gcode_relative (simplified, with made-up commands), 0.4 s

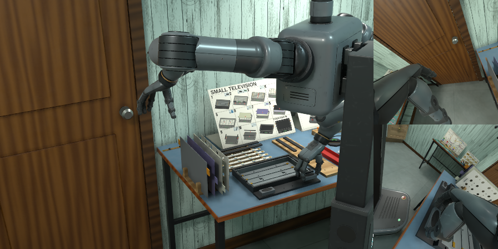R 148 -255 45, 0 -1 -100, 51 86 -1, 54, tips 16 12 124, 27 83 125, 6 82 125, -13 42 57. L 529 200 401, 0 1 -100, -100 0 0, 96, tips 17 13 122, 29 -106 123, 6 -107 125, -18 -107 121. Base. Camera -432 1310 968, 56 -73 -39, -81 -59 -5

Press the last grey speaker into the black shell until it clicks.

T1 G91 G1 X-0.3 Y-0.9 Z-11.6 A-0.1 B0.3 C0.5 S39.3
